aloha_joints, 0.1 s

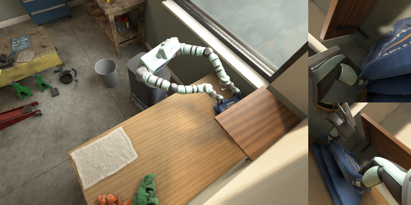R joints 114 11 -75 41 46 -55 83, 797 119 79, 50 9 -86, 85 16 50, 3, tips 12 28 105, 14 44 106, 3 43 107. L joints 125 50 -127 58 -139 31 -93, 860 282 77, 49 9 -87, -85 -16 -50, 4, tips 12 -25 105, 14 -42 105, 5 -42 107. Torso joints 84. Base. Camera 855 -818 1342, -33 35 -88, 70 71 3
[2.189, 0.876, -2.211, 1.018, -2.418, 0.533, -1.628, 0.05, 0.012, -0.025, 0.105, 0.014, -0.042, 0.105, 0.005, -0.042, 0.107, 1.991, 0.197, -1.310, 0.716, 0.809, -0.965, 1.453, 0.04, 0.012, 0.028, 0.105, 0.014, 0.044, 0.106, 0.003, 0.043, 0.107, 0.084, 0.000, 0.000, 0.000]

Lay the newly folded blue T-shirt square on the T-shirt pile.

[2.210, 0.908, -2.210, 1.098, -2.488, 0.575, -1.582, 0.00, 0.014, -0.048, 0.098, 0.016, -0.029, 0.099, 0.004, -0.033, 0.103, 1.979, 0.234, -1.305, 0.802, 0.803, -1.016, 1.494, 0.00, 0.015, 0.049, 0.098, 0.016, 0.031, 0.100, 0.004, 0.034, 0.102, 0.084, 0.000, 0.000, 0.000]
